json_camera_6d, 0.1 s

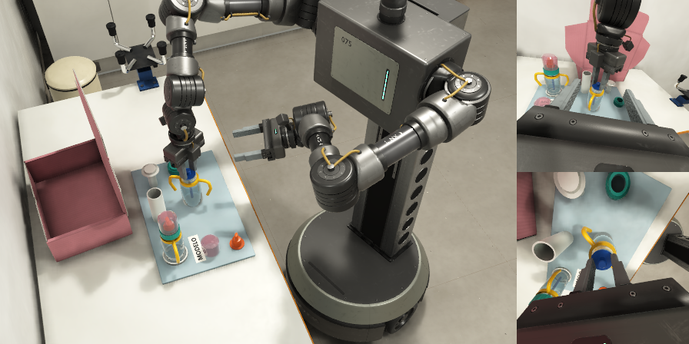R -194 -4 1639, 2 65 76, 60 -61 51, 29. L -54 -71 1580, -98 18 10, -6 -75 66, 78. Base. Camera 1366, -2 -66 -75
{"right": {"position": [-0.194, -0.004, 1.639], "rotation": [-0.798, -0.445, 0.406, 0.602, -0.611, 0.514], "gripper": 0.029}, "left": {"position": [-0.054, -0.071, 1.580], "rotation": [-0.195, -0.638, -0.745, -0.065, -0.750, 0.658], "gripper": 0.078}, "base": [0.000, 0.000, 0.000]}

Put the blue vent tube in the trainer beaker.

{"right": {"position": [-0.187, -0.010, 1.620], "rotation": [-0.806, -0.437, 0.399, 0.591, -0.617, 0.519], "gripper": 0.029}, "left": {"position": [-0.054, -0.071, 1.580], "rotation": [-0.195, -0.638, -0.745, -0.064, -0.750, 0.658], "gripper": 0.078}, "base": [0.000, 0.000, 0.000]}
